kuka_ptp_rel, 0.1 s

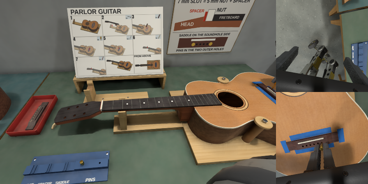R joints 84 107 -79 68 -87 97 -104, 199 -695 985, 2 6 -100, 91 -42 -1, 8. L joints 148 90 -126 135 -74 105 -92, 269 328 1033, 0 -1 -100, 65 -76 0, 110. Torso joints 400. Base. Head -30 41. Camera 113 -42 1282, 65 -38 -66, -50 -87 0

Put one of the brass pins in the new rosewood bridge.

R: PTP_REL {A1 -0.06, A2 0.10, A3 -0.40, A4 0.00, A5 0.19, A6 -0.40, A7 -0.11}
R: GRIP(0.0)
